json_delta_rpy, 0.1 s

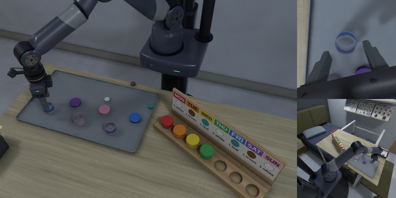R 563 -329 65, 1 0 -100, -84 -54 -1, 58. Base. Camera 1118 302 871, -63 -24 -74, -34 94 -1

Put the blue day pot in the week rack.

{"arm": {"position": {"x": 0.1, "y": -0.1, "z": -7.1}}}
